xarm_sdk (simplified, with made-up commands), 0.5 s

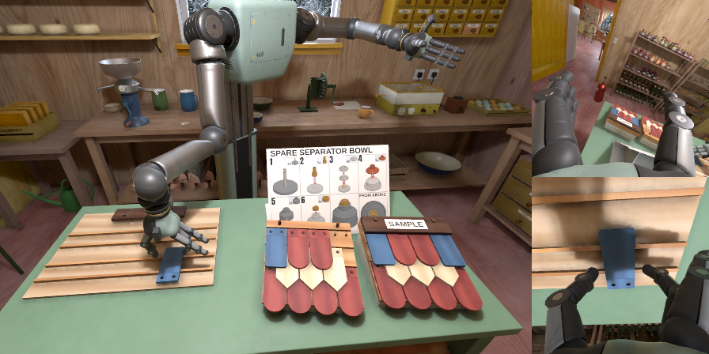R 336 -601 67, -1 1 -100, 61 79 0, 65, tips 0 -42 145, 23 101 131, 0 40 146, -23 102 130. L 625 264 543, 84 -54 -7, -50 -81 30, 126, tips 0 76 145, 23 -74 147, 0 -74 147, -23 -74 147. Base. Camera 902 -771 654, -60 59 -54, 70 72 0
right.set_servo_cartesian([335.8, -601.3, 66.6, -180.0, -0.6, 142.6])
right.set_gripper_position(436)
right.move_thumb(0.0, -42.1, 145.1)
right.move_index(23.0, 100.9, 130.7)
right.move_middle(0.0, 40.3, 146.4)
right.move_ring(-23.0, 101.7, 130.1)
left.set_servo_cartesian([625.4, 263.8, 542.6, 103.0, -71.9, 44.9])
left.set_gripper_position(850)
left.move_thumb(0.0, 75.7, 144.9)
left.move_index(23.0, -74.0, 146.5)
left.move_middle(0.0, -74.0, 146.5)
left.move_ring(-23.0, -74.0, 146.5)
base.move(0.0, 0.0, 0.0)

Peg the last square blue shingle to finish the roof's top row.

right.set_servo_cartesian([335.5, -601.4, 63.8, -180.0, -0.6, 142.3])
right.set_gripper_position(439)
right.move_thumb(0.0, -42.7, 144.3)
right.move_index(23.0, 102.5, 129.2)
right.move_middle(0.0, 40.6, 146.4)
right.move_ring(-23.0, 103.3, 129.3)
left.set_servo_cartesian([626.0, 264.3, 542.2, 103.0, -71.9, 45.0])
left.move_index(23.0, -74.1, 146.5)
left.move_middle(0.0, -74.1, 146.5)
left.move_ring(-23.0, -74.1, 146.5)
base.move(0.0, 0.2, 0.0)
